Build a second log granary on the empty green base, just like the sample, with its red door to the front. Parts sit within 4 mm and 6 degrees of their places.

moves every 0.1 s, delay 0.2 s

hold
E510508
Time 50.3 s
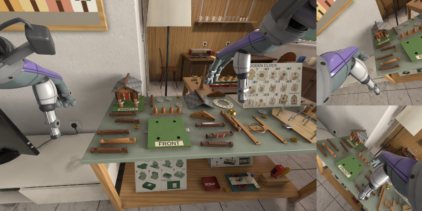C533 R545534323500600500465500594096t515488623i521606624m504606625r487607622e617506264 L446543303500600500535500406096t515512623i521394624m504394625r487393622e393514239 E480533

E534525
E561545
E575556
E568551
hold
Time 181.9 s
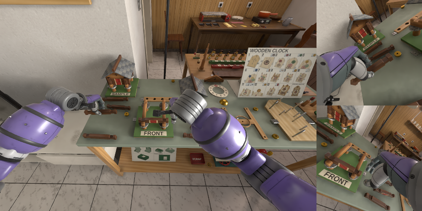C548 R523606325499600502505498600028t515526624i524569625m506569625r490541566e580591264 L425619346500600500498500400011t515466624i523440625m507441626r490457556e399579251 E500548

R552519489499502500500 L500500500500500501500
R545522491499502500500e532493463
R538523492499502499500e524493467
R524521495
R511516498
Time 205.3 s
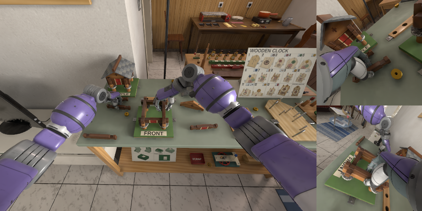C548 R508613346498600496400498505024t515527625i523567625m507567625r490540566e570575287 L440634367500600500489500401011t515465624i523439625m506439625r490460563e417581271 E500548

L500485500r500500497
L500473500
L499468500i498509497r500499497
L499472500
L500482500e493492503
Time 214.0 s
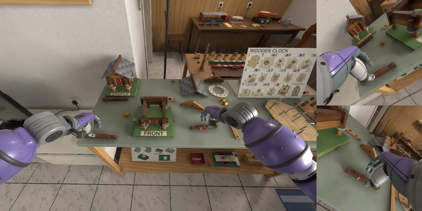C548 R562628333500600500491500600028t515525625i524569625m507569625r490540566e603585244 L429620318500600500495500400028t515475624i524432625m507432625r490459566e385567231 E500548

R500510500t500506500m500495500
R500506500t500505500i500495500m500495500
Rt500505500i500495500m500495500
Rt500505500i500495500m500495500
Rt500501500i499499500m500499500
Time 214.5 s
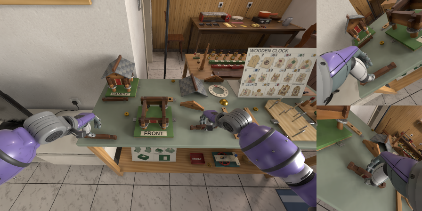C548 R562634333500600500491500600015t515532625i524562625m507562625r490540566e602586243 L429620318500600500495500400028t515475624i524432625m507432625r490459566e385567231 E500548

Rt501508497i499497499m499496498r500500499
Rt502516494i498493497m499493496r500500497
Rt502521492i498490496m499490495
Rr500500497
Rr500500497
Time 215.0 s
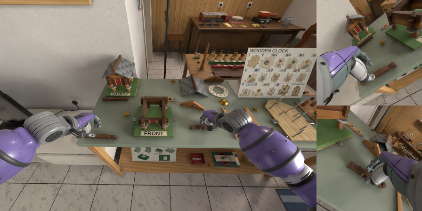C548 R562634333500600500491500600011t515534624i523561625m506560625r490540563e602586243 L429620318500600500495500400028t515475624i524432625m507432625r490459566e385567231 E500548

R500499500
R500496500r500500497
R500491501
R500479501r500501497
R500469500
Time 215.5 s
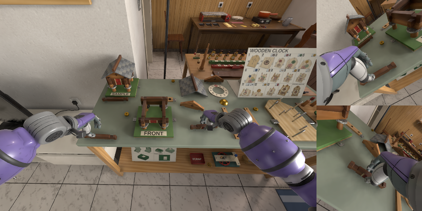C548 R562632333500600500491500600011t515535624i523560625m506560625r490540559e602586244 L429620318500600500495500400028t515475624i524432625m507432625r490459566e385567231 E500548

R500469500
R500477500t501519493r500501499
R500487500
hold
Rr500501499
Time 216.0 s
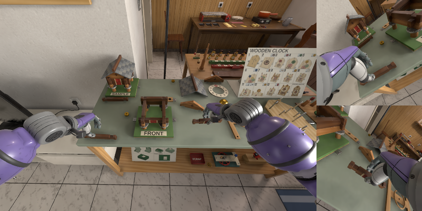C548 R562619333500600500491500600011t515535624i523560625m506560625r490542557e605582246 L429620318500600500495500400028t515475624i524432625m507432625r490459566e385567231 E500548

R500500500
R499499500 L500499500
R493494500500501500500 L500495500
R484487500 L500492500
R471479499500501501500
R460473499 L499500500
R454470499500501500500e475507531 L499505500
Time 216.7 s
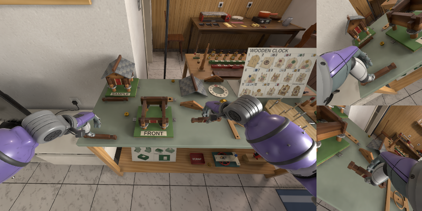C548 R557615333500600500492500600011t515535624i523560625m506560625r490543556e602584250 L429618318500600500495500400028t515475624i524432625m507432625r490459566e384566231 E500548

R452469499501502500500e471505535 L500507500
R452472499 L500505500
R451477498500501500500
R448486498500502500500
R445495499500502501500
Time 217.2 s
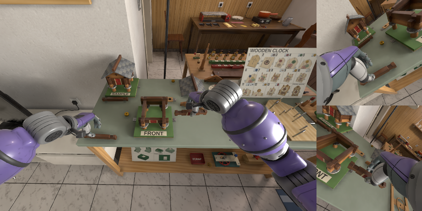C548 R533600332499600501494499600011t515535624i523560625m506560625r490543556e585587267 L428620318500600500495500400028t515475624i524432625m507432625r490459566e385567231 E500548

R444501499
R444504498500501501500
R452507498e465499512
R461511498501501500500e479494511
R479513500501501500500e492496506
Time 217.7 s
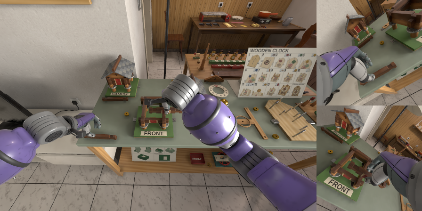C548 R504599331498600501497499600011t515535624i523560625m506560625r490543556e562588276 L428620318500600500495500400028t515475624i524432625m507432625r490459566e385567231 E500548

R491513500e498501500
R498508500e501502497
hold
hold
hold
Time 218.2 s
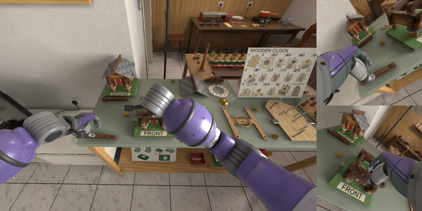C548 R495604331499600502498498600011t515535624i523560625m506560625r490543556e560588277 L428620318500600500495500400028t515475624i524432625m507432625r490459566e385567231 E500548

hold
R501502500
R501504500500501500500
R501506499
R500506499
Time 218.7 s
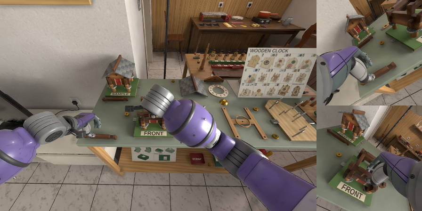C548 R496605331498600502498498600011t515535624i523560625m506560625r490543556e560588277 L428620318500600500495500400028t515475624i524432625m507432625r490459566e385567231 E500548

R500507500
R500508500
R500508500t500519493i499491497
R500507500
R500504500
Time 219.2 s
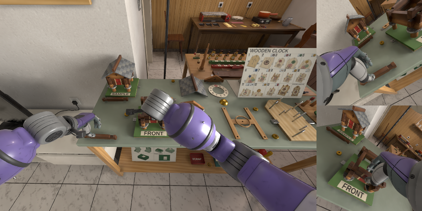C548 R496609330499600502499498600011t514535624i523560625m506560625r490543556e561590275 L428620318500600500495500400028t515475624i524432625m507432625r490459566e385567231 E500548

R500502500
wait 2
Rt500510497i500495499m500495498
Rt500499500i500499500m500499500
Ri500501500m500501500
Rt500499500i499502500m500502500
Rt500499500i500503500m500502500
Rt500498500i500503500m500503500
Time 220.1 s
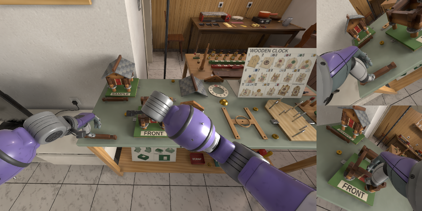C548 R496610331498600502499498600015t514532624i524562625m506562625r490543556e561590275 L428620318500600500495500400028t515475624i524432625m507432625r490459566e385567231 E500548

Rt500496500i500503500m500504500
Rm500503500r500499502
Rt501497500r500499505
Ri500501500r500499505
Rr500499506 L500504500
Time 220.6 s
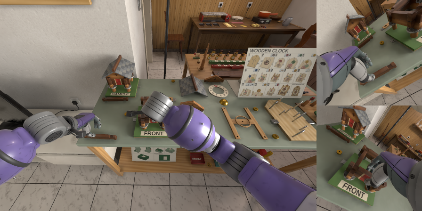C548 R496610331498600502499498600023t514528624i523565625m506566625r490542558e561590275 L428620318500600500495500400028t515475624i524432625m507432625r490459566e385567231 E500548

Rr500499505 L500511500500501500500
Rr500499504 L500517500
L500520501
L500519501
L500518500
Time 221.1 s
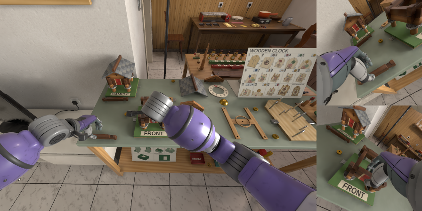C548 R496610331498600502499498600024t515528624i523566625m506566625r490540565e561590275 L428625318500600500494500400028t515475624i524432625m507432625r490459566e386569230 E500548

L500516500t500495500i500504500m500505500
L500513500
L500508500i500504500m500505500
L500503500t500496500i500504500m500505500
Li500504500m500505500
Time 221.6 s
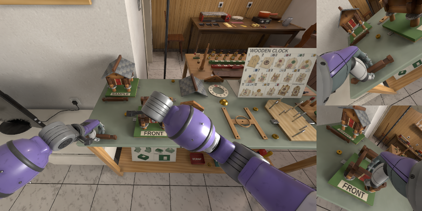C548 R496610331498600502499498600024t515528624i523566625m506566625r490540566e561590275 L428634318500600500494500400019t515470624i524436625m507437625r490459566e389574230 E500548

Lt500497500i500504500m500505500
Lt500501500i500504500m499500500
hold
Lt501492498i499502499m499504498r500500499
Lt501483495i499505498m500508497r500500497
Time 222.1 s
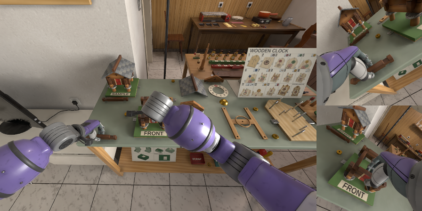C548 R496610331498600502499498600024t515528624i523566625m506566625r490540566e561590275 L428634318500600500494500400015t515470625i524441626m506440626r490459566e389574230 E500548

Lt502478493i498508497m500510496
Lt502480493r500500497
L500499500i499509497m499510496r500500497
L500495500
L500485500r500500497
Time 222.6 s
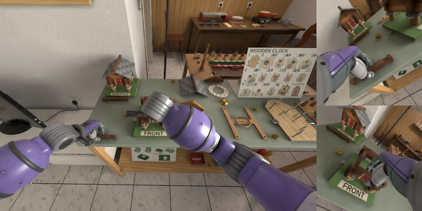C548 R496610331498600502499498600024t515528624i523566625m506566625r490540566e561590275 L428634318500600500494500400011t516466624i523440625m506441625r490459562e389574230 E500548

L500473500
L500469500r500499497
L500472500
L500481500
Lr500499498
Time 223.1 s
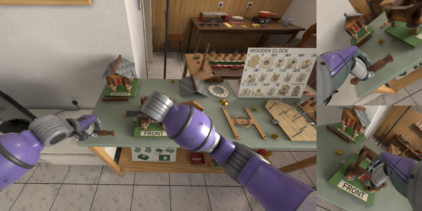C548 R496610331498600502499498600024t515528624i523566625m506566625r490540566e561590275 L429623318500600500494500400011t515466624i524441625m506441625r490459558e386569230 E500548

hold
hold
R500490500 L503495502500502500500
R501480500t500498500i500502500m500502500 L507489504500506500500
R503478502 L514484507500511500500
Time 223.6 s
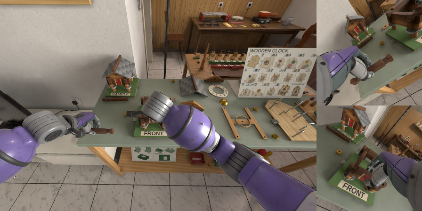C548 R496609330499600502499498600024t515528624i523566625m506566625r490540566e561590275 L429619318500600500493500400011t516466624i524441625m506441625r490458556e385567231 E500548

R508483506500501500500 L520481509500516500500
R521487515500503500500 L523480511500519500500
R535490523500506499500e519490507 L523479512500519500500
R543493529499508500500 L524479512501519499500t501482494m500511495r500499500
R547495532499508500500 L524479512501519499500
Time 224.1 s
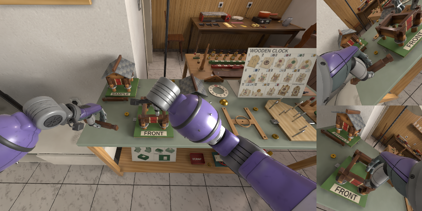C548 R504600336499600502503498600027t515526624i523568625m506568625r490540566e564586279 L439609323500600500466500406011t516466624i524441625m506441625r490458556e386566240 E500548

R547498532500508500500 L523479512500519499500
R547501531500508499500 L523479512500519500500
R547508531500508499500 L524479512500519500500
R546514531500508500500 L524482511500519499500
R546517531500508500500e515493499 L524487511500519499500
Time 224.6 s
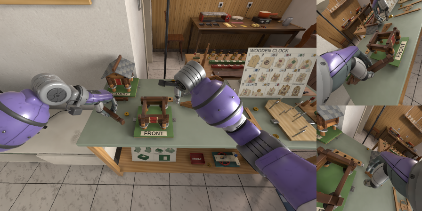C548 R529600353500600501518499598027t515526624i523568625m506568625r490540566e575581280 L451598330500600501436501424011t515467624i524441625m507441625r490457556e392568254 E500548

R544518530500507500500 L523493511500519500500
R539520526500506500500 L523498512501519500500
R533522522500506499500 L524501512501519499500
R520519513 L523502512500519499500
R508515506 L523502512500519500500
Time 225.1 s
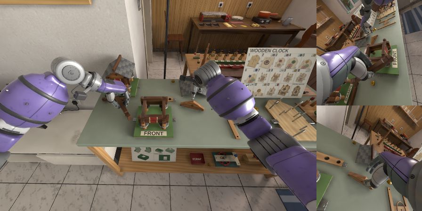C548 R549609367499600499529501596027t515526624i523568625m506568625r490540566e579578280 L463594335501600501415502448011t515467624i524441625m507441625r490457556e399569266 E500548

R501510501501500500500 L523502511501518500500
L523502511501518500500
L524502512501519500500
L523503511500519500500
L520506510500517500500
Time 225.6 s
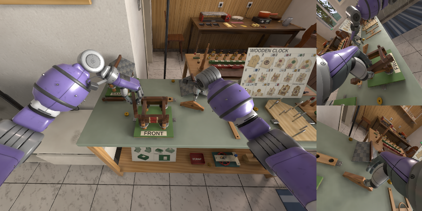C548 R553615369500600500531500595027t515526624i523568625m506568625r490540566e579579279 L476595342502600501401503484011t515467624i524441625m507441625r490457556e415568281 E500548

L515510508501513500500
L509512504501507500500
L503511501
L500507500
hold
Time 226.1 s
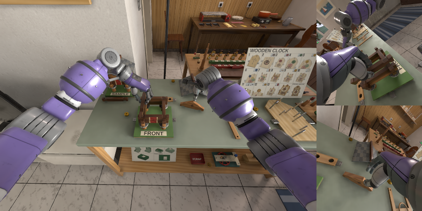C548 R552615369500600500531500595027t515526624i523568625m506568625r490540566e579579279 L483600345503600501400503503011t515467624i524441625m507441625r490457556e424567287 E500548

hold
L500502501
L500505501
L500506501500499500500
L500507500
L500507500
